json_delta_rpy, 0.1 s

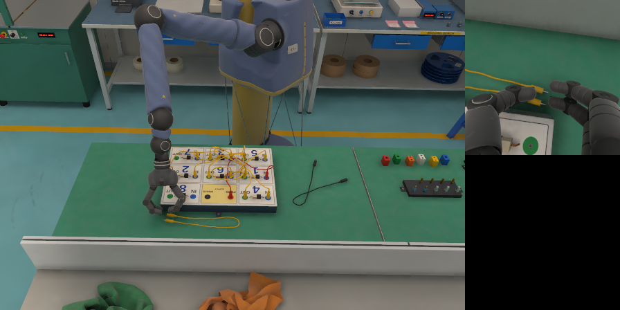R 370 -1081 49, 40 -35 -85, -66 -75 0, 21, tips 0 -22 159, 15 21 160, -15 21 160. Base. Camera 1166 -1551 1194, -50 53 -68, 71 70 2

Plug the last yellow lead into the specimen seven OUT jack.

{"arm": {"position": {"x": -0.2, "y": -0.2, "z": -4.4}, "grip": 0.08}}
